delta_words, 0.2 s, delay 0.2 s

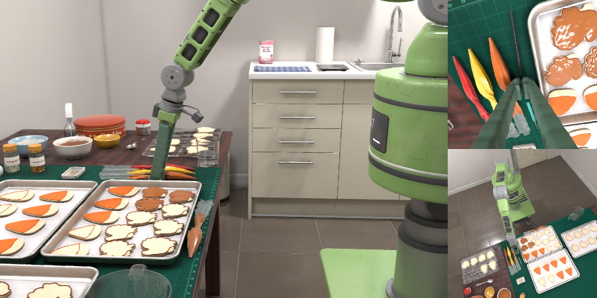R -208 490 1373, -24 97 9, -18 4 -98, 0. Camera 517, 0 28 96, 100 1 0

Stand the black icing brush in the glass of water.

R right 64 down 1 near 10 tipaway 0
